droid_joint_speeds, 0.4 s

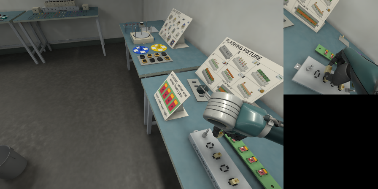R joints 86 41 -90 125 57 -114 128, 464 -130 151, 0 0 -100, 64 -77 0, 9, tips 15 31 124, 16 65 125, 6 45 63, -10 42 56, -22 42 51. Torso joints 673. Base. Camera 126 34 596, 63 31 -71, 44 -90 0

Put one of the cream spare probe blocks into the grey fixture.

[0.08, 0.00, -0.12, 0.00, 0.04, 0.07, 0.05, 1.00, 0.000, 0.000, 0.000, 0.000, 0.000, 0.000, 0.000, 0.000, 0.000, 0.000, 0.000, 0.000, 0.000, 0.000, 0.000, -0.013, 0.000, 0.000, 0.000]
